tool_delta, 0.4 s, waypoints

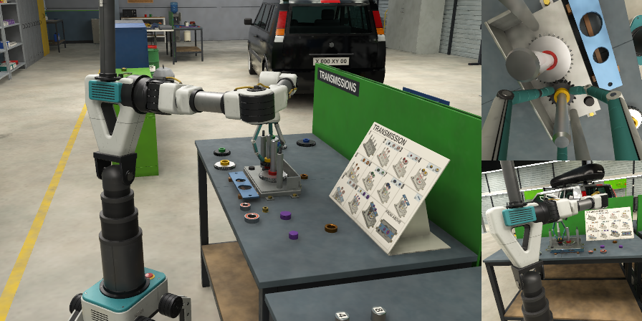R 104 578 1754, 0 100 0, -75 0 66, 32, tips 0 -23 198, 19 12 198, -19 12 198. Base. Camera 665, 0 32 95, 100 0 0

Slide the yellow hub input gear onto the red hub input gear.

R500500460500500500503t500500500i502501500m498501500 B500500500
